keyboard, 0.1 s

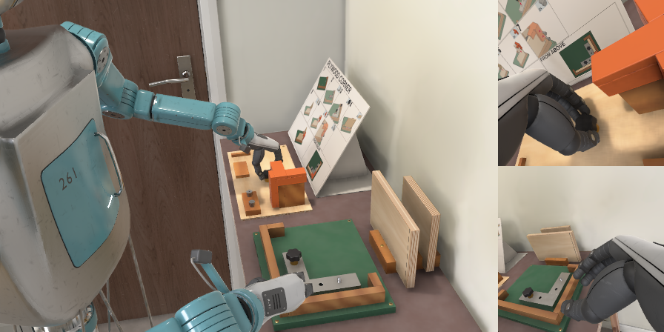R -6 609 673, -10 57 81, 99 0 12, 34, tips 15 22 125, 21 71 125, 4 71 125. L -6 783 1320, 0 100 1, -84 1 -54, 25, tips 15 -27 124, 21 -66 125, 4 -67 125. Base. Camera 816, -4 50 87, 100 8 0

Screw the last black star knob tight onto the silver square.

R> x1 L> d1 r20 l2 x15 index 1 1 0
